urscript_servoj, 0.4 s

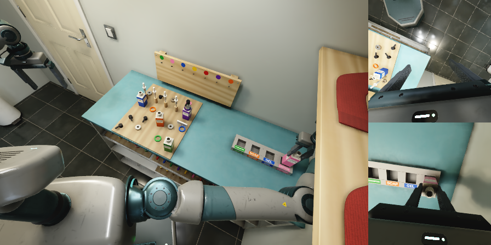R joints 104 103 -93 62 -98 98 -9, 242 -912 124, 0 0 -100, -54 -84 0, 45. L joints 117 41 -102 86 -70 98 -136, 640 288 307, 0 0 -100, 0 100 0, 128. Torso joints 704. Base. Camera -26 -279 894, 56 -9 -82, -11 -99 4
servoj([1.8089, 1.7951, -1.6190, 1.0820, -1.7039, 1.7018, -0.1488]) # right
rq_move(165) # right
servoj([2.0502, 0.7240, -1.7840, 1.5076, -1.2226, 1.7025, -2.3721]) # left
rq_move(0) # left
set_torso([0.704])
set_base([0.000, 0.000, 0.0000])

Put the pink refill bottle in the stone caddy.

servoj([1.8058, 1.7921, -1.6324, 1.0784, -1.6949, 1.6886, -0.1432]) # right
rq_move(177) # right
set_base([0.000, 0.000, 0.0002])
